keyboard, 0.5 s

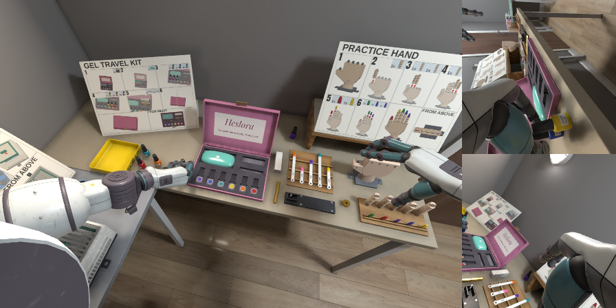R 389 490 281, -20 91 37, -44 -42 80, 119, tips 21 -14 152, 30 130 154, 6 130 155. L -182 691 447, 5 53 85, -100 0 6, 13, tips 21 -35 153, 23 -81 155, 9 -54 93. Base. Head 13 54. Camera 742, 0 81 58, 100 0 0

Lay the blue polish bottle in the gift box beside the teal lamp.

L> f2 w3 x8 thumb 0 -1 0 index 0 4 0 middle -1 0 -1
